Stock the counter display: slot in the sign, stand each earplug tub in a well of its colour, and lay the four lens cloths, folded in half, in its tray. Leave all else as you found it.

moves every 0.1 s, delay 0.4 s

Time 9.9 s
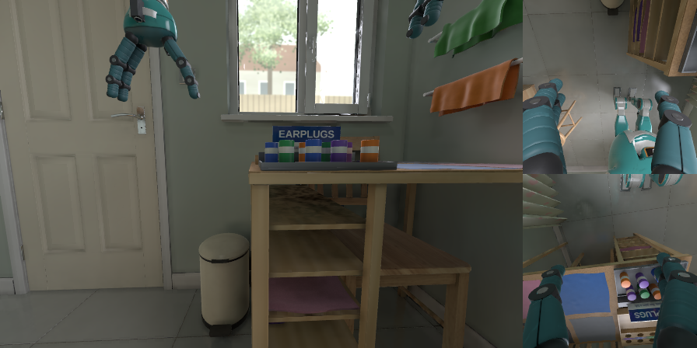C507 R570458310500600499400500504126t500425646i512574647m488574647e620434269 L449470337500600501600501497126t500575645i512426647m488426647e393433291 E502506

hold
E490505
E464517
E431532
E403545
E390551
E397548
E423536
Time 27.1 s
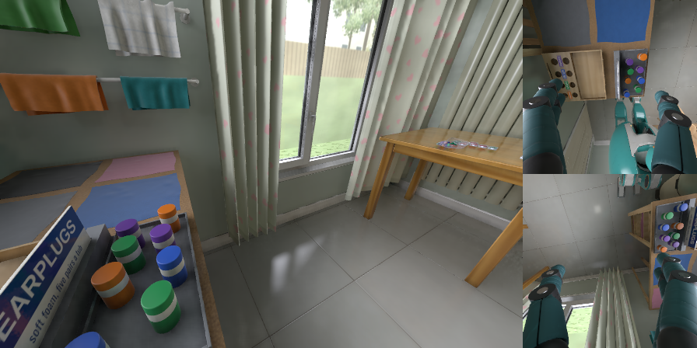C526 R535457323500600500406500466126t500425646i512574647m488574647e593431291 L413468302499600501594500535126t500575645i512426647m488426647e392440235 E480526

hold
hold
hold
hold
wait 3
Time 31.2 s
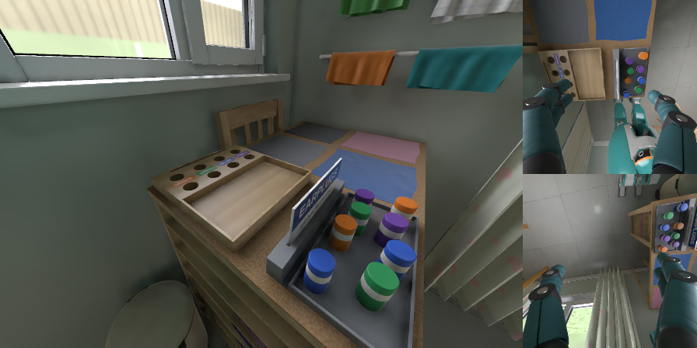C531 R606453236500600500430500571126t500425646i512574647m488574647e601427169 L535470335500600501571501430107t500563646i512438647m488438647e464436330 E546531

L494529484499498500500t500492500i500511500m500511500
L494529485499498500500t500491500i500511500m500511500
L495530484499498500500t500491500i500512500m500512500
L495530484500498500500t500491500i500505500m500505500
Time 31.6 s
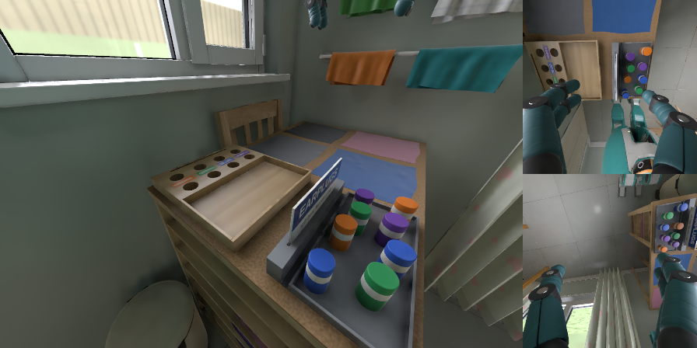C531 R606453236500600500430500571126t500425646i512574647m488574647e601427170 L532483328500600501574501432087t500556646i512452647m488452647e458438332 E546531

L494530484500498500500t500492500i500505500m500505500
L494530485499498500500t500490500i500504500m500504500
L495531487499498500500t500498499i500503499m500503499
L496532490500498500500t500489498i500511498m500511498
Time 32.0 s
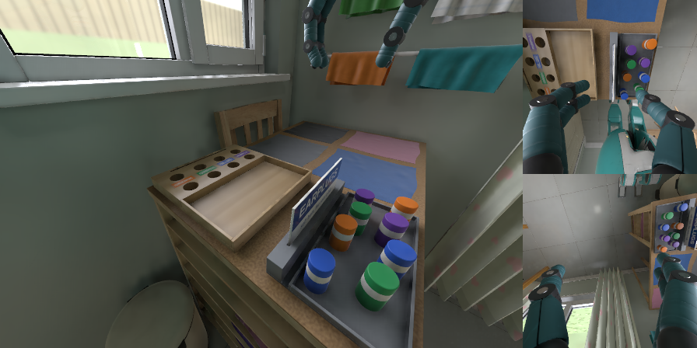C531 R606453236500600500430500571126t500425646i512574647m488574647e601427169 L530496321500600500576500435063t500545646i512465647m488465647e456443334 E546531

L498531494t500497500i500501500m500501500
L499530497t500488498i500507499m500507499
L500526499t500499501i500496501m500496501
L500521499
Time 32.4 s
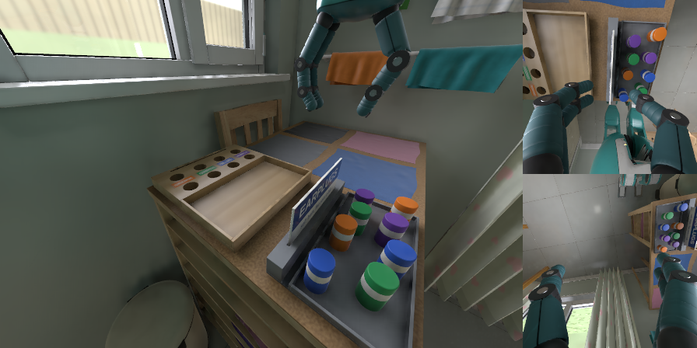C531 R606453236500600500430500571126t500425646i512574647m488574647e601427170 L528510315500600500578500437051t500537646i512469646m488469646e455448335 E546531

L500516500
L499512500t500502500
L500506500
hold
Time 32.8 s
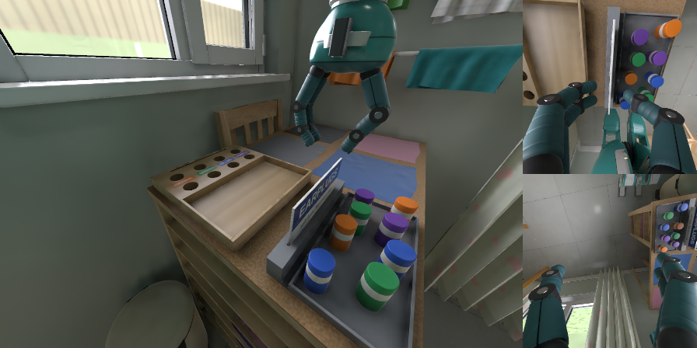C531 R606453236500600500430500571126t500425646i512574647m488574647e601427169 L527523314500600500578500438039t500529645i512473646m488473646e455455336 E546531

hold
L500504500t500495500i500505500m500505500
L500510500t500490500
L501515501t500495500i500506500m500505500
